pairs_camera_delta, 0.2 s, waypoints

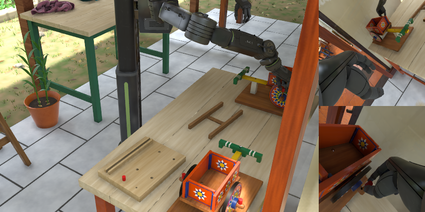R 509 -70 1487, 6 80 60, 95 14 -28, 1, tips 13 30 105, 13 51 106, 5 37 57, -8 35 50, -18 34 45. L 413 -441 1838, 0 84 54, -60 -43 67, 42, tips 13 -12 104, 20 -66 105, 5 -66 105, -9 -34 55, -18 -33 50. Base. Camera 872, 0 -84 -54

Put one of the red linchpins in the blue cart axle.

R: position x=+1 y=+8 z=+6 rotation rx=-0.5 ry=+0.1 rz=-0.2 grip=-1 thumb thumb_x=+1 thumb_y=+5 thumb_z=-1 index index_x=+0 index_y=-6 index_z=-2 middle middle_x=+0 middle_y=+0 middle_z=+0 ring ring_x=+0 ring_y=+0 ring_z=+0 little little_x=+0 little_y=+0 little_z=+0 | L: position x=+0 y=+0 z=+0 grip=+1 middle middle_x=+0 middle_y=-1 middle_z=+0 ring ring_x=+0 ring_y=+0 ring_z=+0 little little_x=+0 little_y=+0 little_z=-1
